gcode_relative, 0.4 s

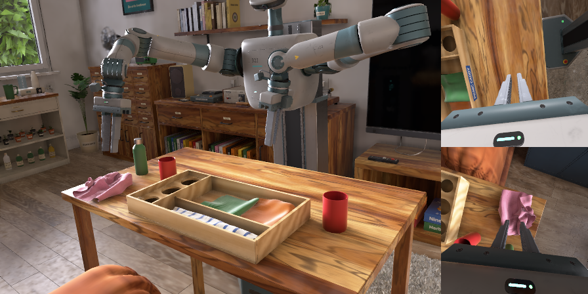R 770 -248 136, 23 0 -97, 14 -99 3, 30. L 439 170 131, 1 -17 -98, -100 0 -1, 16. Base. Camera 1425 802 460, -73 -63 -28, -64 77 -6

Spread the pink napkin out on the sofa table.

T1 G91 G1 X34.4 Y-1.7 Z-27.4 A-3.6 B-2.1 C12.6 S30.1
